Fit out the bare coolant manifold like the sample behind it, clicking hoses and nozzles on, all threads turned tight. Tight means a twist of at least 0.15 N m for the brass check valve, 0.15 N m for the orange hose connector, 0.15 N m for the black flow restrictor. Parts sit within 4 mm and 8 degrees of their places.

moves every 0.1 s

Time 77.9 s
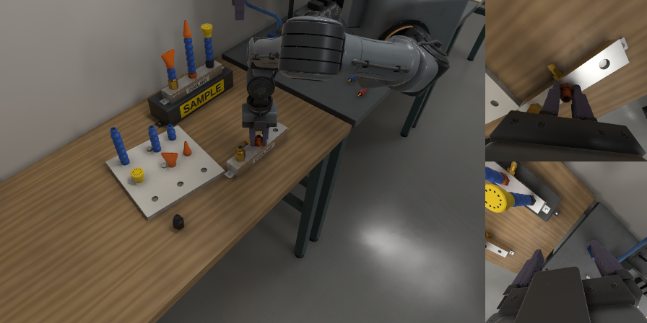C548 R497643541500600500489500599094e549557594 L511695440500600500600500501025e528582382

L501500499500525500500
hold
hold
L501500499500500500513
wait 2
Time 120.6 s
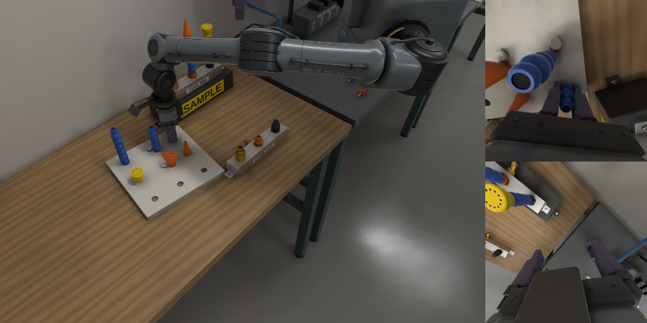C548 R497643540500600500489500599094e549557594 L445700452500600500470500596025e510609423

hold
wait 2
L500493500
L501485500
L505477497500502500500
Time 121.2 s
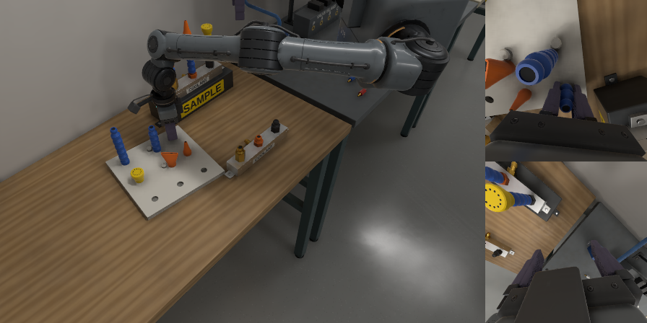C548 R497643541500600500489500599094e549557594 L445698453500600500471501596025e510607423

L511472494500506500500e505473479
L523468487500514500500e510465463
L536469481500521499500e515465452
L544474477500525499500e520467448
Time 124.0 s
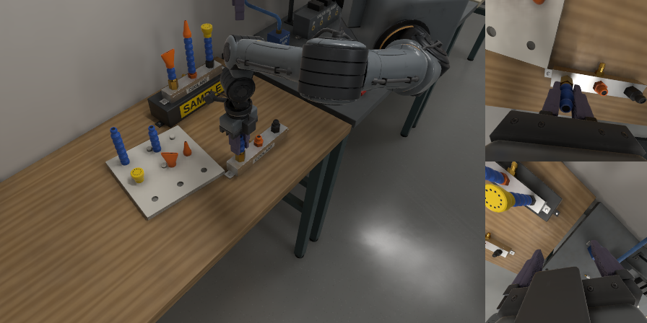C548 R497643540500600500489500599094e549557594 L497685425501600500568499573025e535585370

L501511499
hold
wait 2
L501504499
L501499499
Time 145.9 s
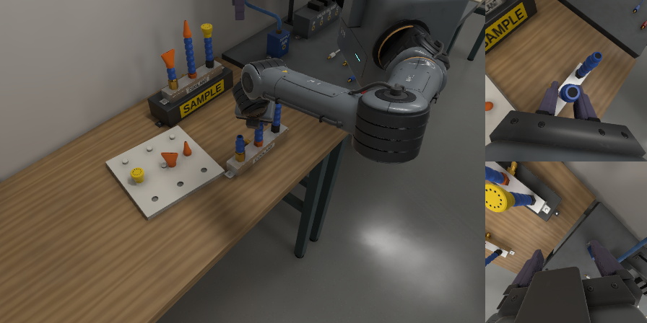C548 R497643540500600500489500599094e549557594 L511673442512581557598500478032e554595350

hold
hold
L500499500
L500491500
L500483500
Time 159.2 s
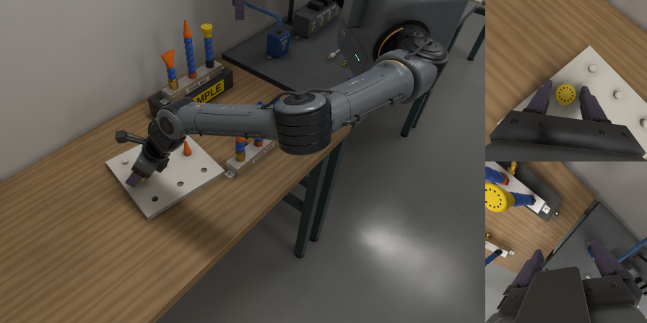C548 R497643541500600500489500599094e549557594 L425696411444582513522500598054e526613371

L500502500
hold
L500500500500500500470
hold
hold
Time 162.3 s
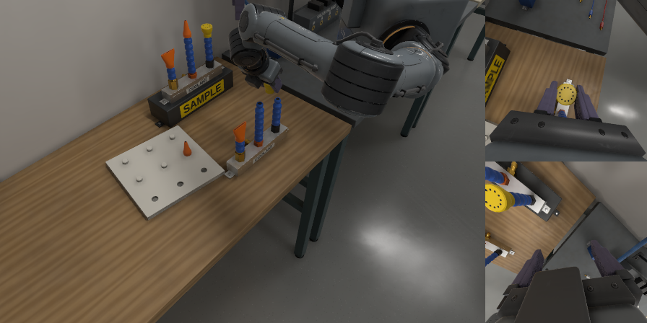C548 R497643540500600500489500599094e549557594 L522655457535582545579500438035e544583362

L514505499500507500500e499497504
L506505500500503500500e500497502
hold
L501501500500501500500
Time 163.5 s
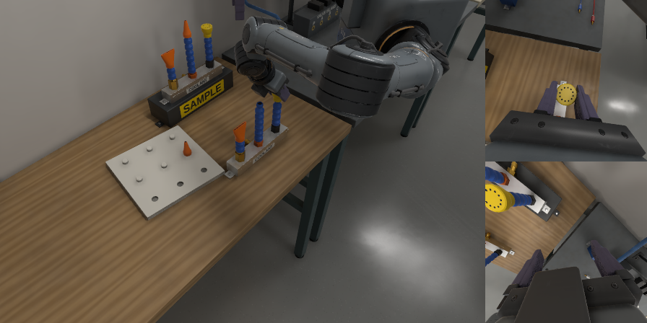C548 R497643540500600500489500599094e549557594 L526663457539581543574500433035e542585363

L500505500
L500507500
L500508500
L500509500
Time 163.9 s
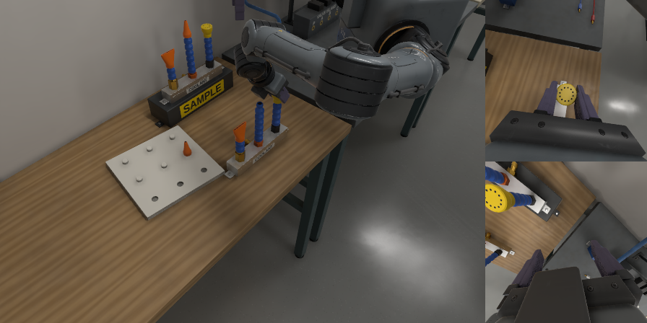C548 R497643540500600500489500599094e549557594 L526664457540581544574500432035e541585363

L500509500499500501500
hold
hold
L500502500
L500499500
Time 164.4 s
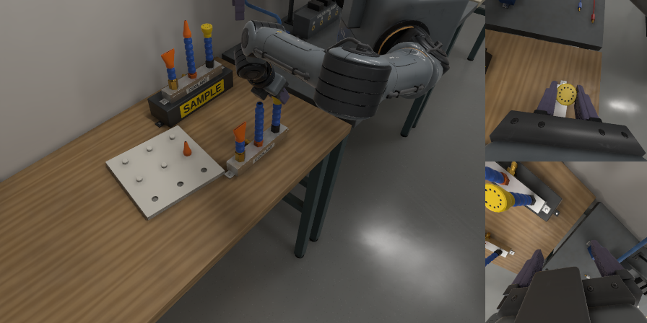C548 R497643540500600500489500599094e549557594 L526664457539581543574500432035e541586363

hold
hold
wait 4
L500500500500500500524
hold
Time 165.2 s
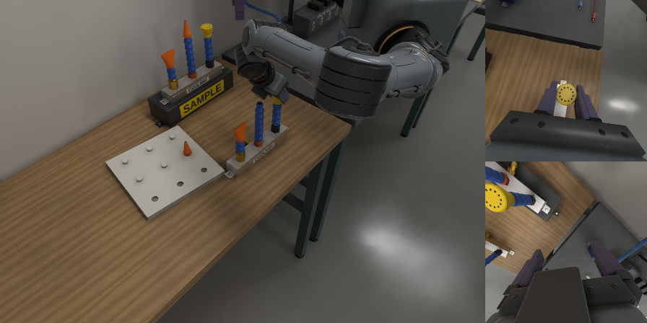C548 R497643540500600500489500599094e549557594 L526664457539582543574500432035e541585364

hold
hold
hold
hold
L500499500
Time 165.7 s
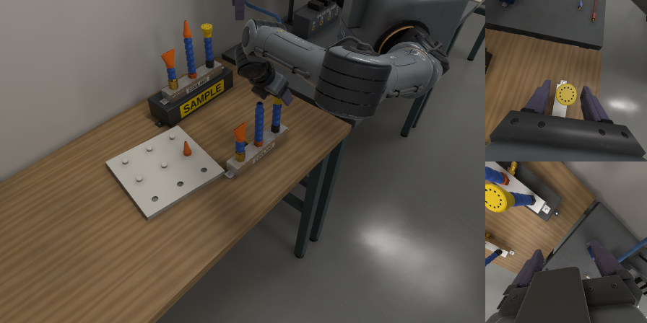C548 R497643540500600500489500599094e549557594 L526664457539582543574500432059e541585364

L500491500
L499482500
L496478501500499500500
L489478504498498501486
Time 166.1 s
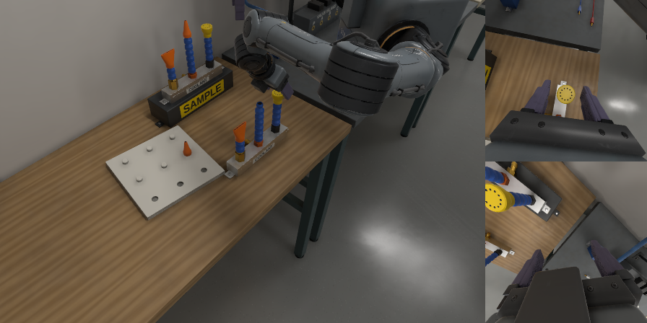C548 R497643540500600500489500599094e549557594 L525658457539582543574500433059e543583363

L472488507495495504500
L455499509492492507500e484484526
L445510506490489508500e480486532
L440517500488487508500e479490534
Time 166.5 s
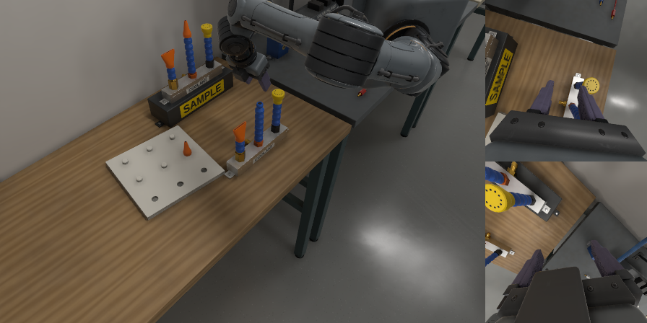C548 R497643541500600500489500599094e549557594 L508656460527589537581500442045e537577374

L439523492487487508500e479495534
L440525486487488508500e480499533
L443527480486487507500e481502531
L447528475486487507500e482506529
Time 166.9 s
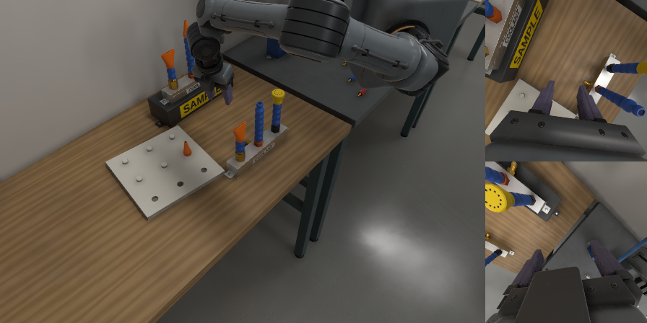C548 R497643540500600500489500599094e549557594 L484665456513596524590499457045e528576389

L452529470487488506500e484509525
L457529467488490505500e485513522
L466525469490492504500e486519514
L475521474492493503500e488520508
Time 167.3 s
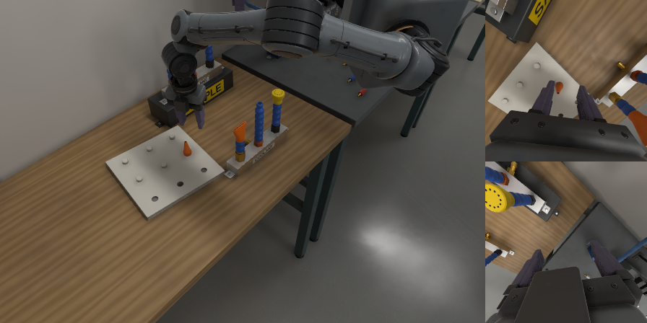C548 R497643541500600500489500599094e549557594 L462679442502600506597500474045e521582398

L485517481494495502500
L493512489
L497507495
L499503498
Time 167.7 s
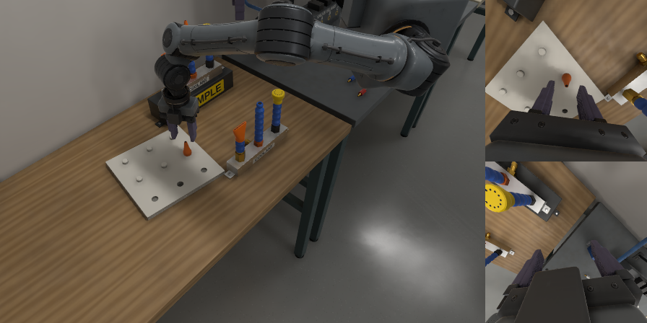C548 R497643541500600500489500599094e549557594 L458684436500600501598500478045e518586400

L499501499499499500500
hold
hold
hold
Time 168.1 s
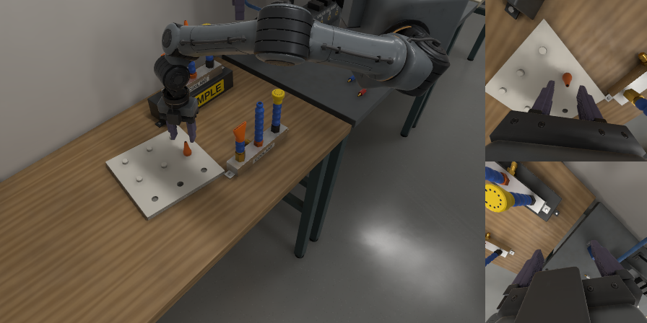C548 R497643541500600500489500599094e549557594 L458684436500600500598500479045e518587400

L501506500e499507495
L501513500e497514493
L501519499500501500500e496515496
L501521499
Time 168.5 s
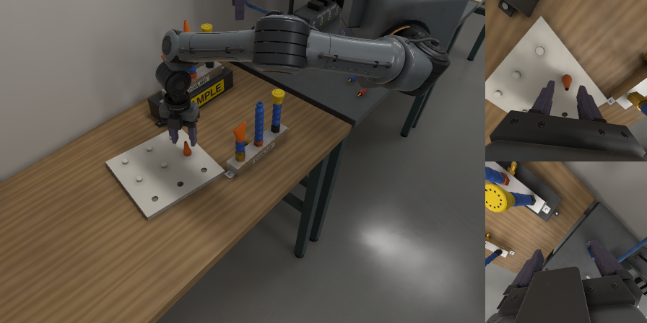C548 R497643540500600500489500599094e549557594 L458689436500600500598500478045e517591399

L501522500
L500521500
L500516500
L500511500
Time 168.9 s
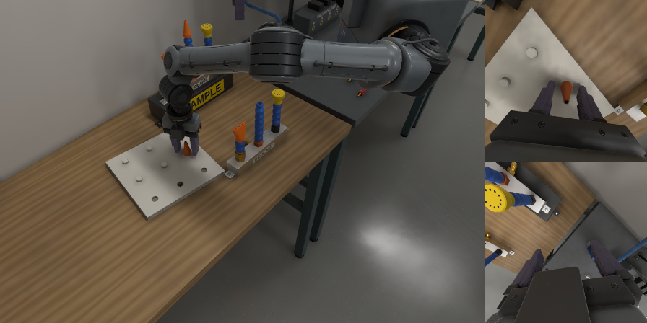C548 R497643541500600500489500599094e549557594 L458698436500600500598500478045e515596399

hold
L500501500
L500500500500500501470
hold
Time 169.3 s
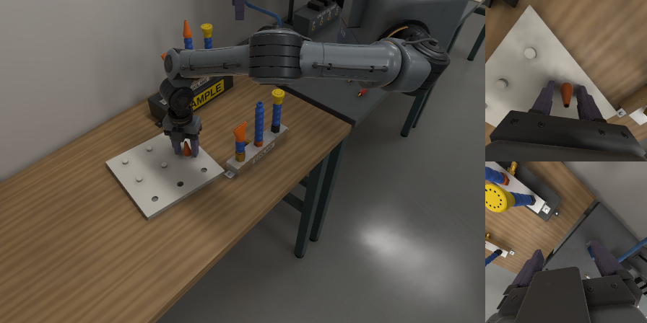C548 R497643540500600500489500599094e549557594 L458700436500600500598500478045e515597399

hold
hold
hold
hold
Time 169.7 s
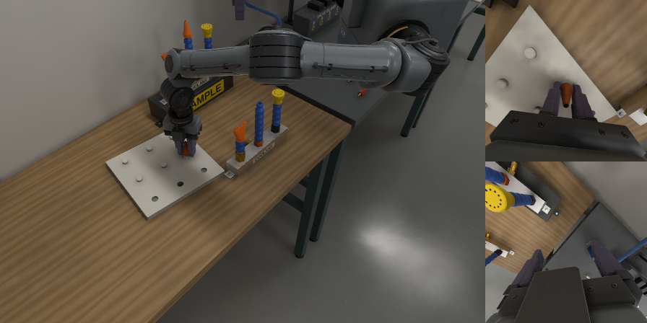C548 R497643540500600500489500599094e549557594 L458700436499600500598501478025e515597399

hold
hold
L500493500
L500484500
L503473500
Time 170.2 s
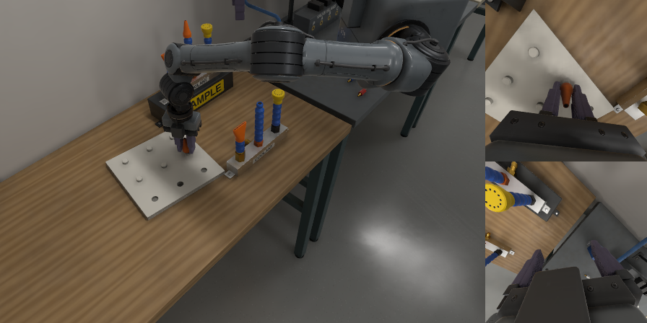C548 R497643541500600500489500599094e549557594 L458695436499600500598501478025e516595398

L509464500
L518455501
L528451503
L537452504500500499500
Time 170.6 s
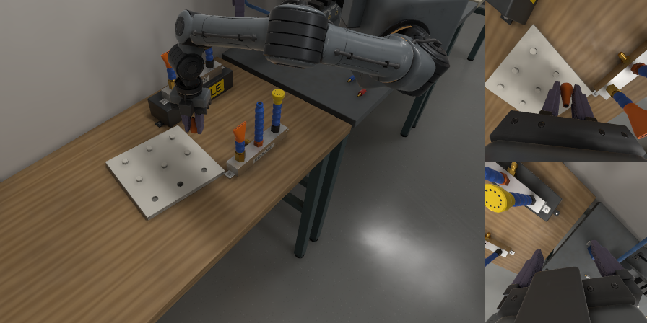C548 R497643540500600500489500599094e549557594 L466677436499600500598501478025e522583392

L544457504
L548461504
L551465504e530473482
L553470505e532471485
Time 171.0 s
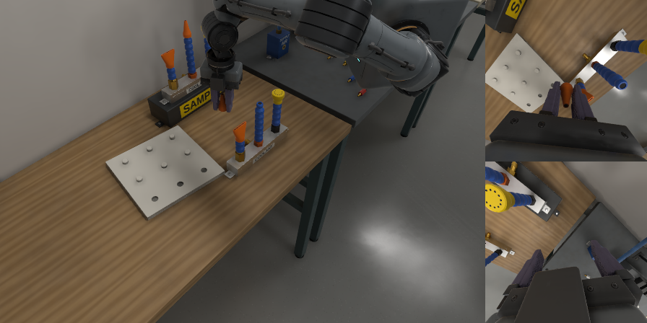C548 R497643540500600500489500599094e549557594 L490657438499600500598501478025e535571383

L552476505e529479485
L546483504e522488486
L538489503
L525496503
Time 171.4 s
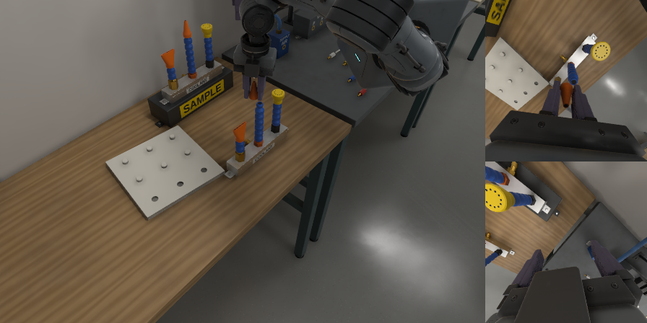C548 R497643540500600500489500599094e549557594 L507651439499600500598501478025e545564376

L514502502
L507503501
hold
L501500500
hold
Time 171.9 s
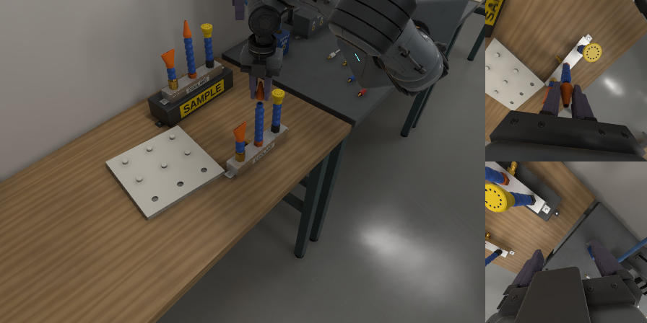C548 R497643540500600500489500599094e549557594 L511651440500600500598500478025e546565375

hold
L499507500
L499513500499500501500
L500513500
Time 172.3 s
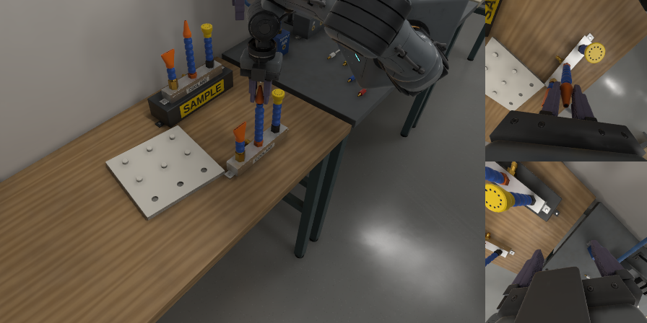C548 R497643540500600500489500599094e549557594 L511655440499600499598501478025e545566376

L500510501
L500507500
L500506500
L500506500
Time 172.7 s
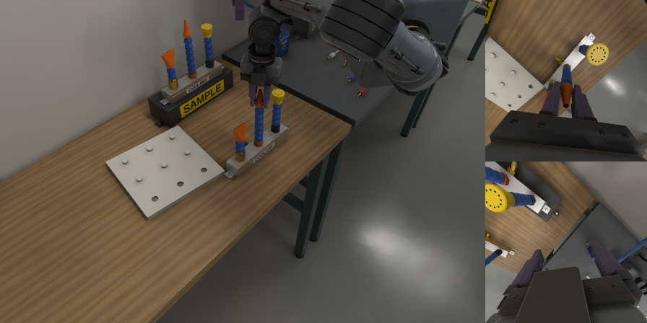C548 R497643540500600500489500599094e549557594 L511658440499600499598501478025e543567376

L501507500
L501509500
L501509500
L501508500
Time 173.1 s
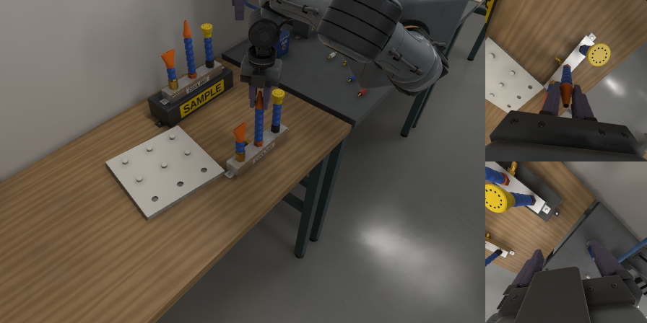C548 R497643540500600500489500599094e549557594 L511659440499600499598501478025e542568376

hold
hold
L501503500
L501499500
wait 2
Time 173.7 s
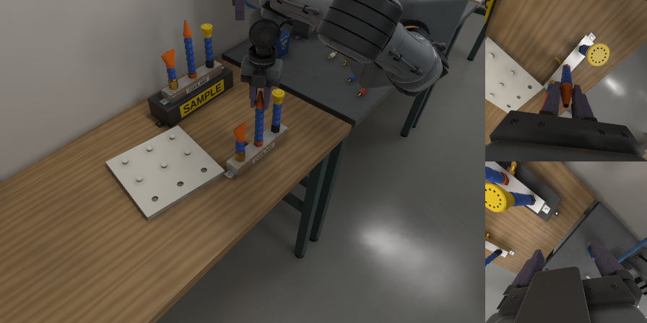C548 R497643540500600500489500599094e549557594 L511659440499600499598501478025e542568376

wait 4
L500500500500500500519
hold
hold
hold
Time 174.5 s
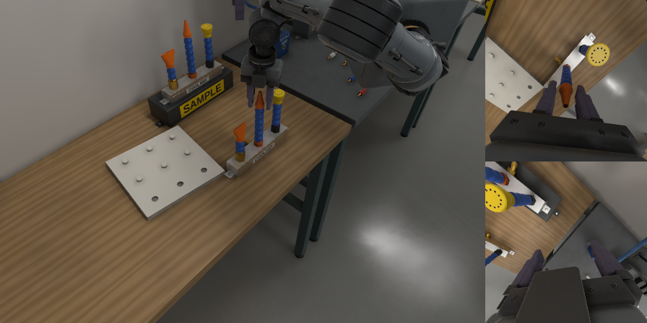C548 R497643540500600500489500599094e549557594 L511659440499600499598501478038e542568376

hold
hold
L500499500
L500492500
L500484500
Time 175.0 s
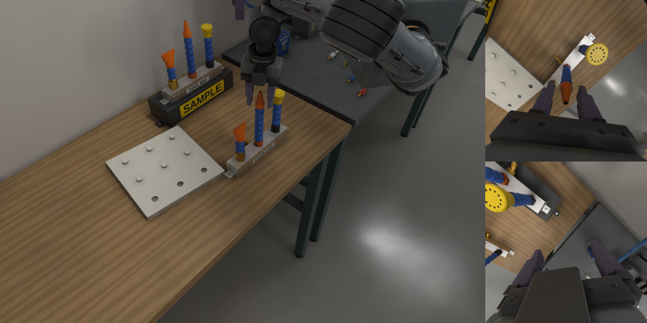C548 R497643541500600500489500599094e549557594 L511656440499600499598501478044e543567376

L500478500e511488501
L500475501e513486503
L498474505e512483508
L496475511500500500540e510479516
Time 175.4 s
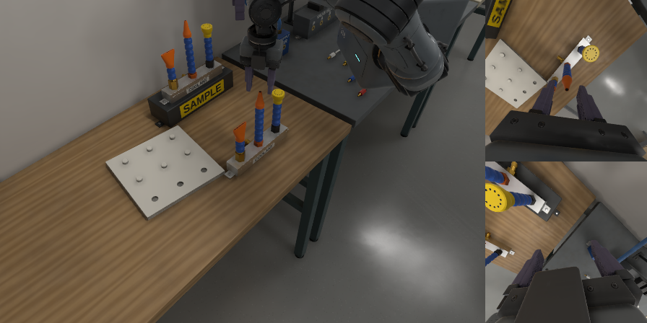C548 R497643540500600500489500599094e549557594 L511645442499600499598501478044e548561377

L492475524500500500540e502480526
L488475537500500499540e493484536
L486477544500500499540
L486481544500500500533
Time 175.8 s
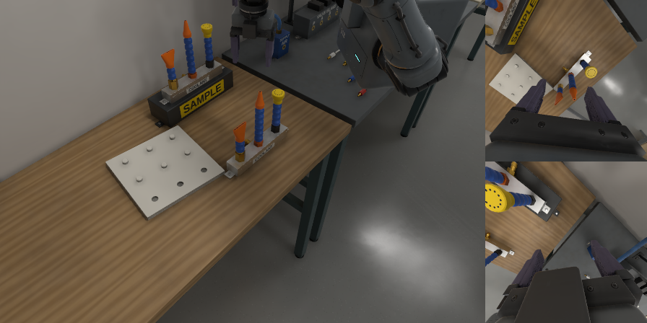C548 R497643541500600500489500599094e549557594 L505634458499600499598500478082e547554392

L488487538
L490493530
L493498520
L496502512
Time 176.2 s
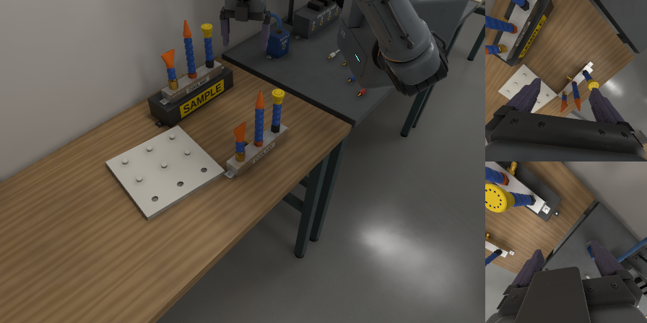C548 R497643541500600500489500599094e549557594 L502632470499600499598500478094e543552406

L498502505
L500501502
hold
L500501500
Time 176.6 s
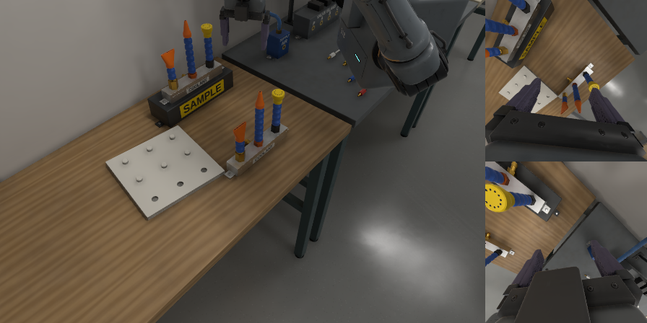C548 R497643540500600500489500599094e549557594 L501632471499600499598501478094e542552407

hold
hold
hold
hold
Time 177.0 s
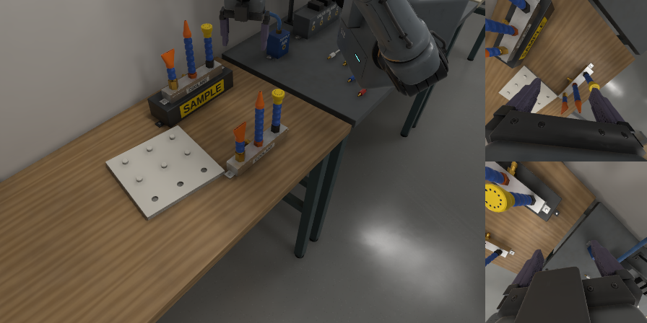C548 R497643540500600500489500599094e549557594 L501633471499600499598501478094e542552407

hold
hold
hold
hold
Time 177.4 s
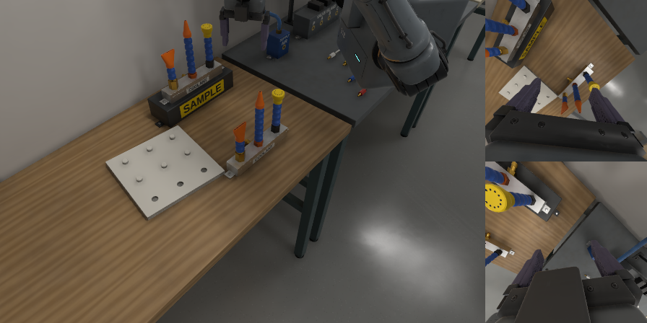C548 R497643540500600500489500599094e549557594 L501633471499600499598501478094e542552407

done
